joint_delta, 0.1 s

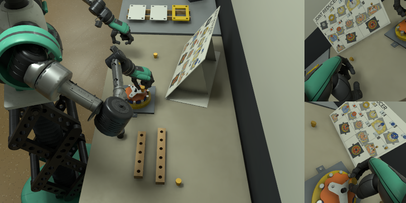R joints 59 39 -89 119 20 -79 83, 409 -42 82, 3 1 -100, 100 5 3, 13, tips 16 32 124, 24 59 125, 6 61 124, -10 43 56, -22 42 51. L joints 86 83 -114 126 43 -37 45, 395 258 100, 1 0 -100, -94 34 -1, 11, tips 17 -28 106, 17 -66 108, 6 -44 74, -10 -40 66, -21 -39 59. Torso joints 363. Base. Camera 141 -1041 1051, 21 67 -72, 95 -30 0

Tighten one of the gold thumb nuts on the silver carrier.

R468395537437485282688487t501511497i499496498m500495498r500500500l501499501 L502501501501502498498500t501500500i500500500m500500499r500500500l500500500 T499 B500500500
